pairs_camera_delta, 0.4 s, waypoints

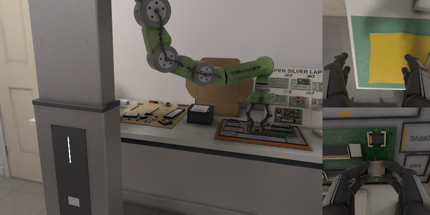R 444 66 1216, -1 96 27, -95 -9 28, 27, tips 18 -20 146, 18 23 147, -18 23 147, -18 -23 147. L -478 -124 1516, -1 96 27, 96 8 -28, 126, tips 18 74 147, 18 -74 147, -18 -74 147, -18 74 147. Base. Camera 1220, 1 -96 -26

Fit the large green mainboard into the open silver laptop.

R: position x=-2 y=+16 z=+5 rotation rx=+2.7 ry=-0.7 rz=+2.8 grip=-15 thumb thumb_x=+0 thumb_y=+21 thumb_z=-9 index index_x=+0 index_y=-31 index_z=-14 middle middle_x=+0 middle_y=-31 middle_z=-14 ring ring_x=+0 ring_y=+30 ring_z=-13 | L: position x=-1 y=+0 z=+0 rotation rx=+0.0 ry=+0.0 rz=+0.0 | base forward=+0 left=+0 turn_left=+0.0
